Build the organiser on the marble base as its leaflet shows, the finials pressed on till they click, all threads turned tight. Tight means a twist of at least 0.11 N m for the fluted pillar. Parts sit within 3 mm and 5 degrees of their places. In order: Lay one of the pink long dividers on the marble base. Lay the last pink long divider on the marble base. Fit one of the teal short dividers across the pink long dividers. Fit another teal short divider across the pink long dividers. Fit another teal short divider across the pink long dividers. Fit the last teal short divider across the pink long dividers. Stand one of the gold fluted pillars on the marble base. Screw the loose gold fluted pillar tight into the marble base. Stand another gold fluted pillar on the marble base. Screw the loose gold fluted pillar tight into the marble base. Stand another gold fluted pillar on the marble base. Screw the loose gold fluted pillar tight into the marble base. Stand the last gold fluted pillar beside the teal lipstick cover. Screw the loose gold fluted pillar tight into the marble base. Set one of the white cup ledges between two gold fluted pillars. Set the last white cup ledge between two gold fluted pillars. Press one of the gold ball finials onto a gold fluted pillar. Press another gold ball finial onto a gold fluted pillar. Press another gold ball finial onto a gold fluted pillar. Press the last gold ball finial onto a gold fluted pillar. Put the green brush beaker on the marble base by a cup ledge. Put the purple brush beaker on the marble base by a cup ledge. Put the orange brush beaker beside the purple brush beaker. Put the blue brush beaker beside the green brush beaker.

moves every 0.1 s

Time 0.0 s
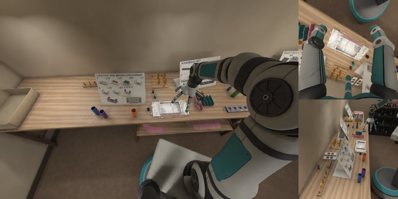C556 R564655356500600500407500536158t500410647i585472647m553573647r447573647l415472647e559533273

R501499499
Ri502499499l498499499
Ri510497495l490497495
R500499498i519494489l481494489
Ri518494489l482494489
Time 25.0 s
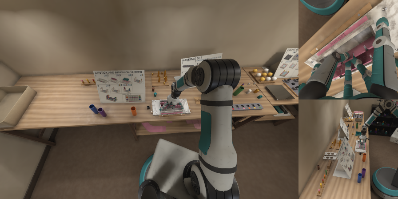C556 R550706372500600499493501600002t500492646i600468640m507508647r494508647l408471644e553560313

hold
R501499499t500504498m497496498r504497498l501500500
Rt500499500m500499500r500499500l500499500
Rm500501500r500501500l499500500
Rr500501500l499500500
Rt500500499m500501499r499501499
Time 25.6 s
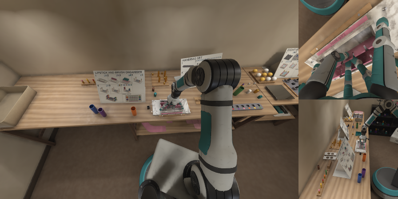C556 R551706372500600499493501600005t500491647i600467640m508509647r493509648l408470644e554560312

Rt500499499m501501499r499501499
Rt500494500i501500499m503504500r497504500l499500499
R500497499t500494500i507498495m502503500r498503500l490497494
R500489499i508497494m501502500l488496492
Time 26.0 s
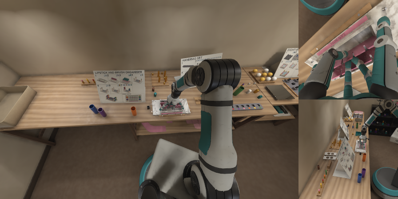C556 R550705372500600499493501600014t500485646i603466638m510512647r491512647l403469641e553560312

R500481499t500499500i508497493l488496492
R501478499i505498496m499500500l490496492
R501481498i506498494l491497492
R501489499i507498494
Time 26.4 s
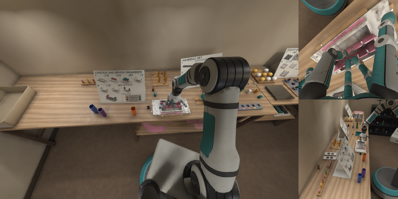C556 R550697372500600499493501600014t500485646i608465634m509512647r491512647l390464632e554555308

Rl496499496
Ri504499496
hold
R501497499500499500500i502500498
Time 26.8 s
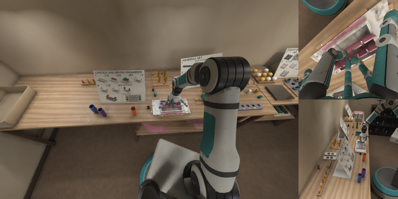C556 R551697372500600499493501600014t500485646i610464631m509512647r491512647l388464629e554555308

R503489499501496500500i504499496
R509481501501492500500i504499496
R522477503500487500500
R535478507500482500500
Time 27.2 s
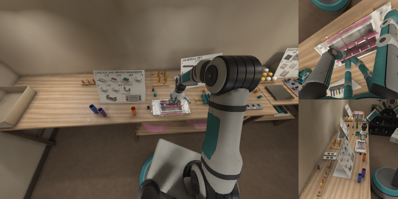C556 R557689373500600500478500598014t500485646i611464631m509512647r491512647l388464629e556552305

R549484511500478500500
R558492513500476500500
R562496514500474500500
R563498514500473500500
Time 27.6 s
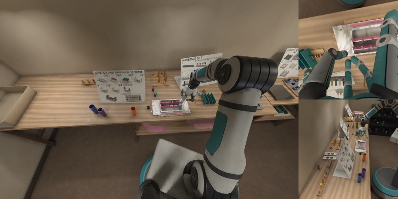C556 R582686380500600500444500583014t500485646i611464631m509512647r491512647l388464629e567553305

R564498514500473500500
R565498513500474499500
R565497514501474499500
R564497514501473499500
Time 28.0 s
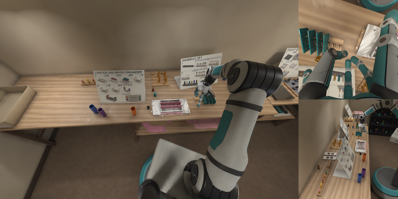C556 R609685386500600500416500555014t500485646i611464631m509512647r491512647l388464629e579561309

R564498514501473500500
R564498514501473500500
R564499514501473499500
R562501513500474499500
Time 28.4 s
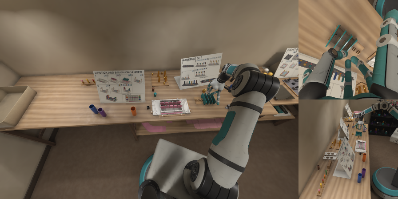C556 R637685393499600500401499517014t500485646i611464631m509512647r491512647l388464629e592573313

R552507511500478499500
R539513508501482499500
R522516505501488499500
R509515501501494500500
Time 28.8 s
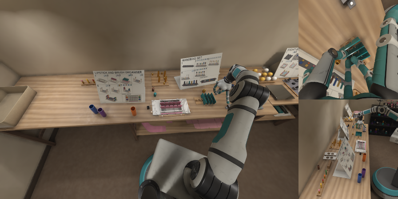C556 R651691396499600500400499494014t500485646i611464631m509512647r491512647l388464629e601589316

R501509500
hold
hold
hold
hold
